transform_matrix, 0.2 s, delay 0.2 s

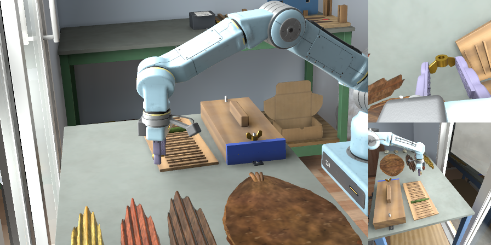R 693 171 62, 4 -1 -100, -33 -94 0, 40. Camera 813 1495 627, -13 -93 -34, -99 16 -5
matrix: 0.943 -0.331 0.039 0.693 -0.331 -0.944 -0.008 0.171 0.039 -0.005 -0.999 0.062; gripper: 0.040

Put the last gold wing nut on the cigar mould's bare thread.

matrix: 0.750 -0.647 -0.134 0.651 -0.636 -0.762 0.119 0.087 -0.180 -0.004 -0.984 0.096; gripper: 0.032
